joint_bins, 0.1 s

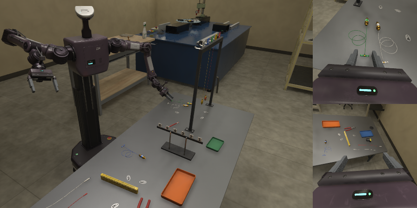R joints 55 132 -45 134 -39 0 -74, 426 -468 465, 77 -16 -61, 2 -96 28, 110. L joints 57 79 -136 79 35 -22 -65, 391 622 26, 72 34 -60, 43 -90 1, 43. Torso joints 788. Base. Camera 1581 -791 979, -61 62 -48, 70 71 3

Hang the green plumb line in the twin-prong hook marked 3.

128 128 128 128 128 128 128 255 126 125 128 125 128 128 130 99 128 128 128 128
